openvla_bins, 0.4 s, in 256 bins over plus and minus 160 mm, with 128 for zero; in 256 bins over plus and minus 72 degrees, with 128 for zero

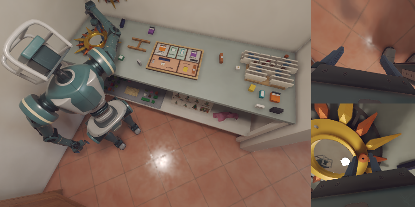R -485 -656 1327, 4 40 92, 28 -89 37, 33. L -718 438 1491, 5 42 91, 69 -67 27, 110. Base. Camera 1796, -5 -40 -91

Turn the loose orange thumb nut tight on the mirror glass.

128 129 128 124 95 52 78 128 128 128 128 128 128 255 128 128 128
